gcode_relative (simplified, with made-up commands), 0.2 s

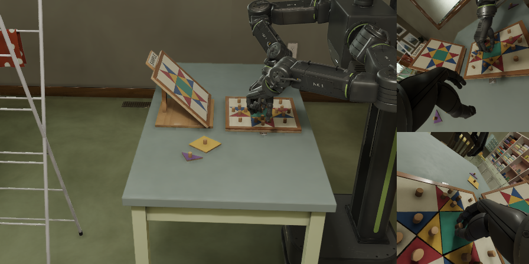R 375 77 28, 0 0 -100, 70 71 0, 10, tips 12 29 105, 20 52 105, 5 50 105, -8 34 53, -18 33 48. L 399 295 112, 0 0 -100, -64 77 0, 48, tips 12 -9 104, 20 -70 105, 6 -69 105, -9 -34 55, -19 -34 49. Base. Camera 540 1665 797, 3 -88 -48, -100 -4 0

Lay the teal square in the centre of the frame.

T1 G91 G1 X0.0 Y-0.7 Z12.8 A0.0 B0.0 C0.0 S22.2
T1 M100 (thumb) -0.1 -7.0 0.0
T1 M100 (index) 0.0 6.8 0.0
T1 M100 (middle) 0.0 7.7 0.0
T2 G91 G1 X0.0 Y0.0 Z0.0 A0.0 B0.0 C0.0 S48.5
